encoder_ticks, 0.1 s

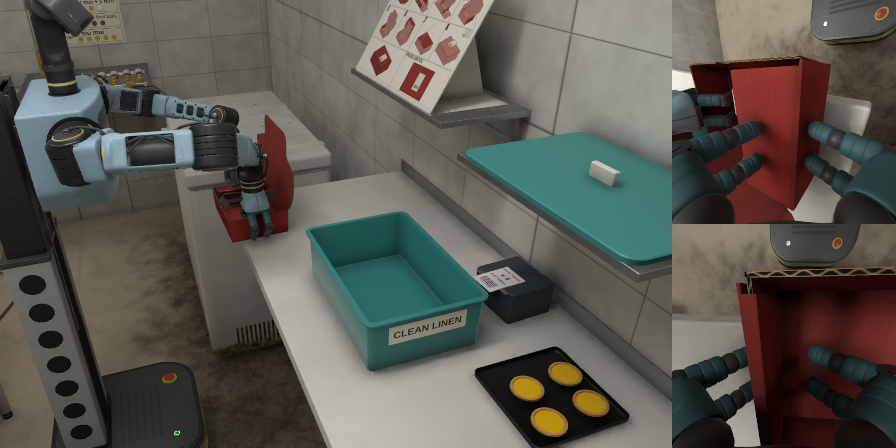R joints 97 25 -118 99 91 -68 -19, 442 -93 851, 0 -7 -100, -3 100 -7, 41, tips 19 -29 113, 19 29 113, -19 29 113, -19 -28 113. L joints 54 56 -66 111 -86 62 136, 437 99 904, 2 -60 -80, -3 80 -60, 41, tips 19 29 113, 19 -28 113, -19 -28 113, -19 29 113. Torso joints 697. Base. Camera 209 -1389 1602, 29 83 -48, 94 -34 -1
3152,2332,701,3176,3083,1277,1828,41,19,-29,113,19,29,113,-19,29,113,-19,-28,113,2661,2684,1292,3306,1069,2749,3596,41,19,29,113,19,-28,113,-19,-28,113,-19,29,113,697,0,0,2048

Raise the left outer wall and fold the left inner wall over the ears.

3146,2322,696,3167,3080,1274,1831,45,19,-29,113,19,36,115,-19,34,115,-19,-28,112,2700,2637,1249,3300,975,2810,3678,41,19,29,113,19,-29,113,-19,-30,113,-19,29,113,696,0,0,2048
